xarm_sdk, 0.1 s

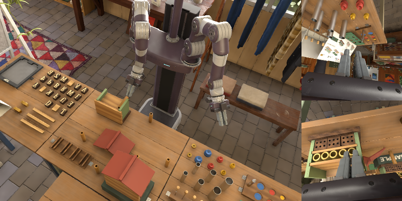R 354 -79 132, 62 2 -79, -4 100 -1, 8. L 348 525 281, 50 58 -65, -76 65 1, 14. Base. Camera 1163 461 1352, -55 -26 -80, -50 87 6
right.set_servo_cartesian([354.3, -79.5, 132.0, -179.6, 38.1, -177.4])
right.set_gripper_position(74)
left.set_servo_cartesian([347.7, 525.2, 281.3, 179.5, 49.8, -131.1])
left.set_gripper_position(125)
base.move(0.0, 0.0, 0.0)

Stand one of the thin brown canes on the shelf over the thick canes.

right.set_servo_cartesian([357.4, -79.4, 131.4, -179.7, 38.1, -177.5])
right.set_gripper_position(82)
left.set_servo_cartesian([347.8, 525.1, 281.3, 179.5, 49.8, -131.1])
